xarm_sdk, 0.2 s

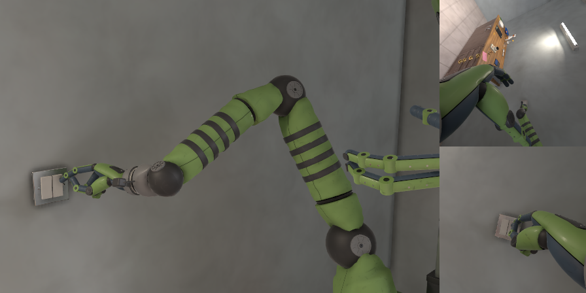R 567 -654 1260, 41 -59 -70, 0 -76 64, 0, tips 35 91 108, 30 119 143, 5 30 67. L 445 53 1488, -7 -99 11, -91 11 39, 118, tips 15 27 141, 23 -110 144, 6 -110 144. Camera 978 339 1573, -64 -75 -17, -76 65 -1
right.set_servo_cartesian([566.6, -653.5, 1259.8, 137.2, -18.5, 16.4])
right.set_gripper_position(0)
right.move_thumb(34.6, 90.9, 108.4)
right.move_index(29.8, 119.2, 143.3)
right.move_middle(5.4, 30.1, 67.4)
left.set_servo_cartesian([444.6, 52.9, 1487.8, 74.7, -65.9, 10.1])
left.set_gripper_position(850)
left.move_thumb(15.1, 27.5, 140.9)
left.move_index(23.2, -110.2, 143.8)
left.move_middle(6.1, -110.3, 143.7)

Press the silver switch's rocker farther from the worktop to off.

right.set_servo_cartesian([566.8, -661.2, 1259.8, 137.2, -18.4, 15.9])
right.move_thumb(34.7, 91.7, 108.9)
right.move_index(29.9, 119.2, 143.4)
right.move_middle(5.5, 30.4, 67.4)
left.set_servo_cartesian([444.6, 52.8, 1487.8, 74.7, -66.0, 10.1])
